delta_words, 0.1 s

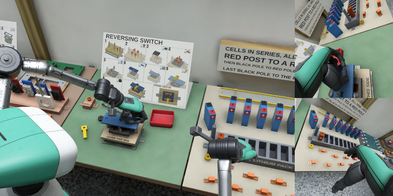R 217 857 586, 0 100 0, 68 0 73, 96, tips 15 -12 123, 21 106 124, 4 106 125, -13 107 122, -28 104 102. L -97 979 879, 1 100 -1, -98 0 -22, 0, tips 17 -35 106, 21 -55 108, 7 -44 63, -10 -42 56, -22 -42 51. Base. Camera 1926, -4 69 72, 100 5 0

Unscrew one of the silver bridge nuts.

R right 1 L down 2 near 2 ccw 16 tipleft 1 open 1t501491496i499507495m500500500r500500500l501500500 B500500500
